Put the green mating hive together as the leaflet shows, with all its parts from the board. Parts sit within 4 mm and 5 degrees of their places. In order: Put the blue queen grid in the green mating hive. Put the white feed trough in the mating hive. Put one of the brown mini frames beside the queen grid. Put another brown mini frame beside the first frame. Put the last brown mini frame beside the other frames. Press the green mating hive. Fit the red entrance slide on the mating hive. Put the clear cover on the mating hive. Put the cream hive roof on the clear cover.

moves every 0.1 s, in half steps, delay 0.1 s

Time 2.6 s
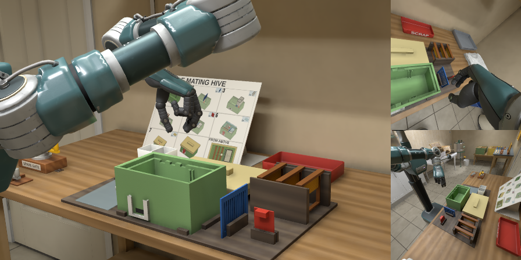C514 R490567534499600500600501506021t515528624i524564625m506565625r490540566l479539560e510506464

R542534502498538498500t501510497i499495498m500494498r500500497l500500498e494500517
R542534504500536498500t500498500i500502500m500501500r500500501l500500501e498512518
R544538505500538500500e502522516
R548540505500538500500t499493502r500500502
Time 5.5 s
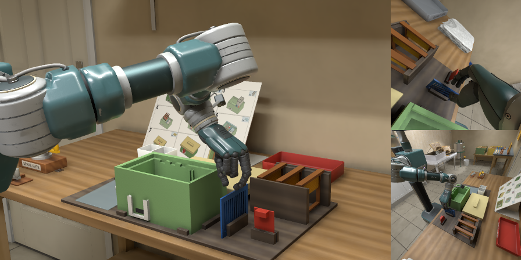C514 R518602536500600499579500439020t515529624i524564625m506564625r490540566l478539560e510523476

R502510500
R500510500
R498510500
R498510500
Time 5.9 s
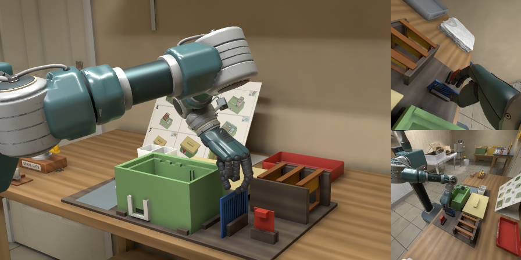C514 R519605536500600499579500438020t515529624i524564625m506564625r490540566l478539560e510525476

R498510500
R496510500t500502500i500499500m500499500
R496510500t500504500i500496500m500496500
R496510500
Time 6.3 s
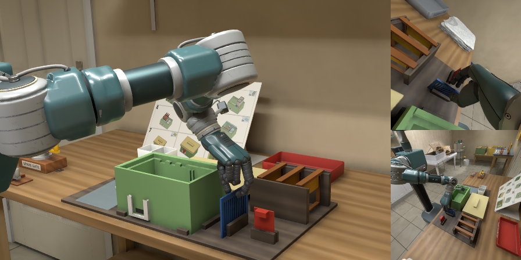C514 R519607536499600499579500438019t515530624i524564625m506564625r490540566l478539560e510526477

Rt500504499i500499500m500499500l500500499
Rt500501500i500500501m500499500l501500500
R498498500t500502500i500499500
Rt500499500i500499500
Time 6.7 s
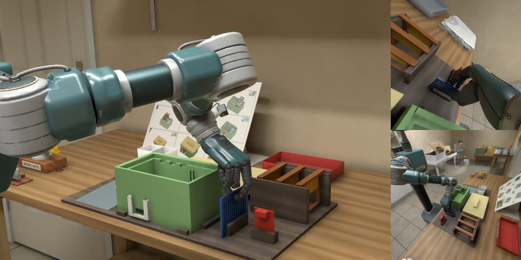C514 R519608536500600499579500438012t515534624i524562626m506561625r490540566l479539559e510527477

Rt500503501i500494500m500496501
Rt500504500i500495500m500496500
Ri500495500m500495500
Rt500505500i500494500m500495500
Rt500504500i500495500m500495500
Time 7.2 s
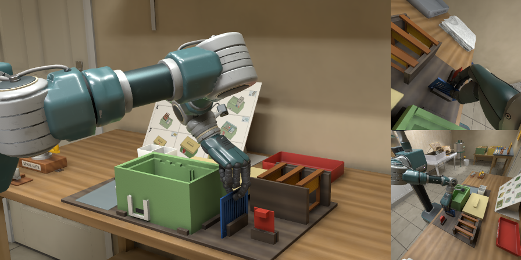C514 R519608536500600499579500438004t515537624i524556626m506556625r490540566l479539560e510527477

Rt499500500i500498500m500497500
Rt500505498i499498499m500499499r500500499l500500499
Rt501510496i499496498m500497498r500500497l500500498
Rt501513495i498495497m500496497l500500497
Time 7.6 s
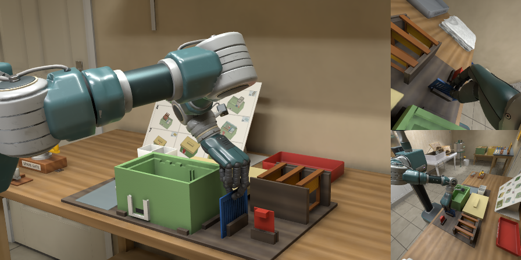C514 R519608536500600499579500438002t515537625i524553626m506554626r490540566l479539559e510527477

Rr500500497
Rt501512496i498493497m500495497r500500497l501501497
Ri499493498r500500497
Rm499494498r500500497l501501498
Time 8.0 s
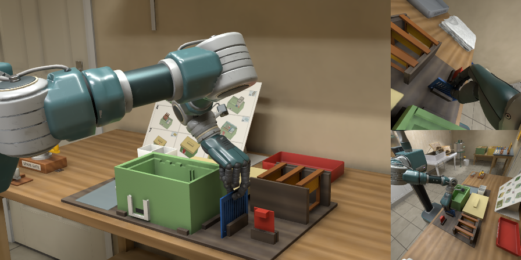C514 R519608536500600499579500438000t515539624i523554625m507554625r490540562l479539556e510527477

Rr500500497l500500498
R498490500
R498470500r500501497l500500498
R498444500e499468492
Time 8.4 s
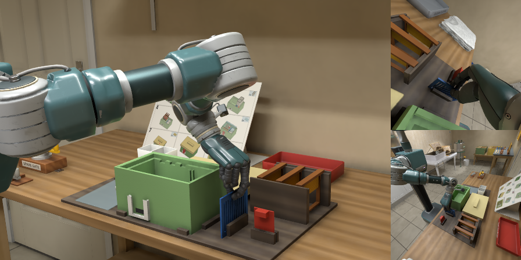C514 R519608536500600499579500438000t515539624i524553626m506553625r490540559l479540553e510527477

R496418500e497454488
R496400500r499501499l500501499
R498390500
R491392505
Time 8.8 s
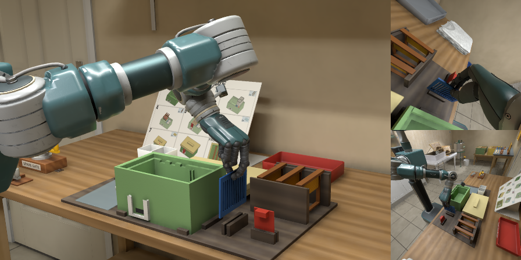C514 R519593537500600500579500438000t515539624i524553626m506554626r490541557l479540552e510519475

R474402519r500502499l500501499e477444510
R450426537e460442536
R426458553e452460559
R411488563e444476573
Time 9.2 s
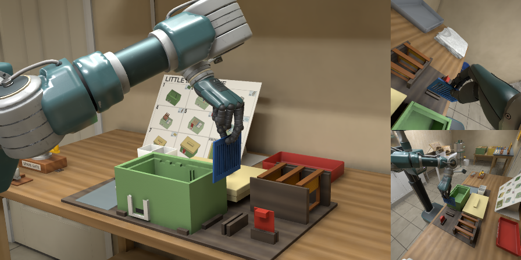C514 R515574540499600500579501438000t515539624i524553626m506554626r490542556l478542551e505508476

R409500567e440486578
R411502565e442498572
R418502558e449510565
R433508547e456516554
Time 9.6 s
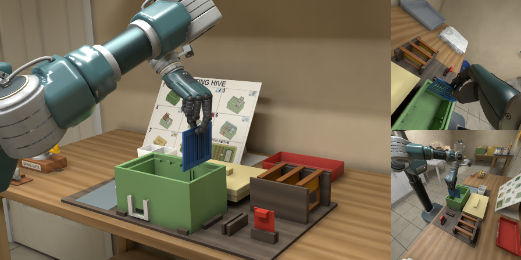C514 R497573553500600500579500438000t515539624i524553626m506554626r490543556l478542551e494504491

R450516533
R470522519
R485518508
R496510502
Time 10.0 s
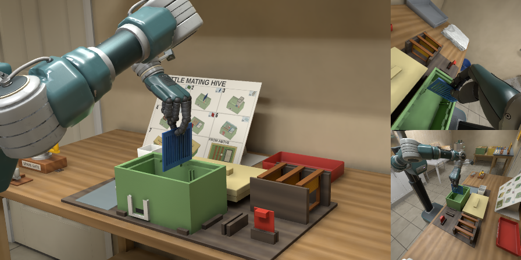C514 R486576561499600499579500438000t515539624i524553626m506554626r490543556l478542551e487507499

R498506500
R498504498
hold
hold
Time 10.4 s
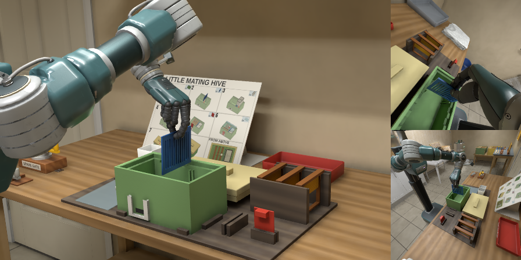C514 R486578561499600500579501438000t515539624i524553626m506554626r490543556l478542551e487509500

R498500500
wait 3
R494500497500500496500
R488500495499502490500
R486502495499502486500
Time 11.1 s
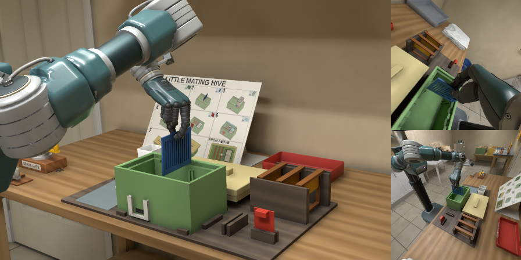C514 R486578561501600500579499438000t515539624i524553626m506554626r490543556l478542551e487509500

R490504497
R494506499
R498506500
R496506498
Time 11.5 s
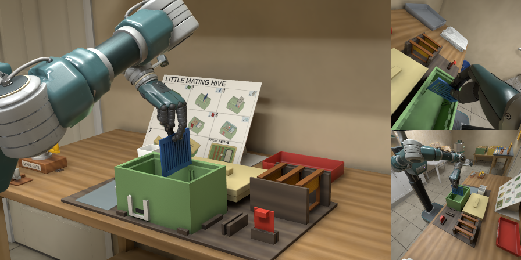C514 R485579560506600500578495438000t515539624i524553626m506554626r490543556l478542551e485509501

R494506495
R494506495
R498506500498500500500
R500508502496500502500
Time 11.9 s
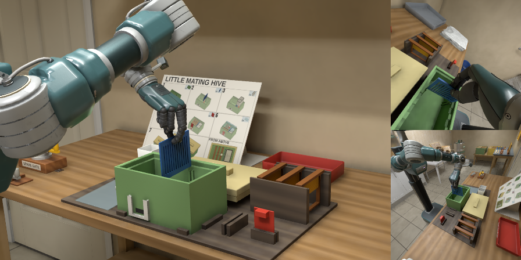C514 R485580560506600500578495438000t515539624i524553626m506554626r490543556l478542551e485509501

R502508504494500503500
R502508504496500504500
R500510504496500502500
R498510502498500502500
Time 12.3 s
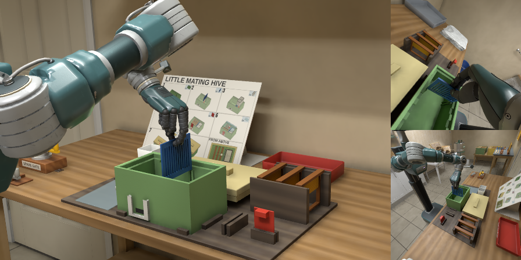C514 R486582561504600496578495438000t515539624i524553626m506554626r490543556l478542551e485511502

R498510502
R498508500
R498506500
hold
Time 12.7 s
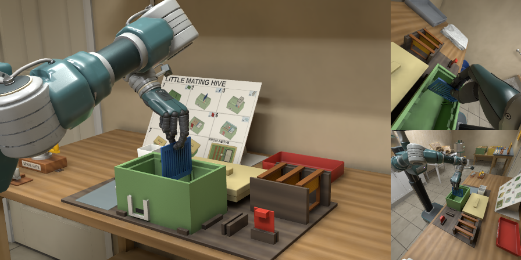C514 R486584561503600495578495438000t515539624i524553626m506554626r490543556l478542551e485513503

hold
Rt502511496m500494496
hold
R496508500
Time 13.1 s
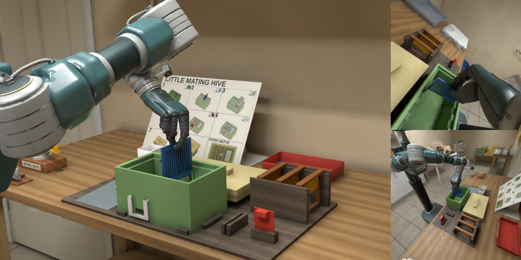C514 R486585561503600495578495438000t515539624i524553626m506553625r490543556l478542551e485513503

R496526500
R496544500e497522510
R496556500e495528514
R496560498
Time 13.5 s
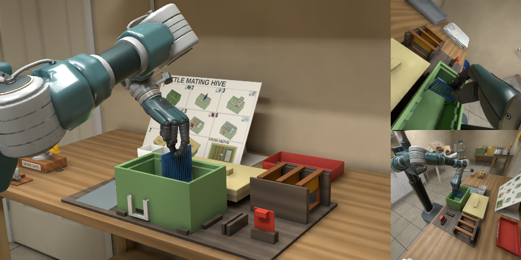C514 R486591561503600495578495438000t516539624i524553626m506553625r490543556l478542551e485516504

R496562498
R496552498
R496540500
R498524500
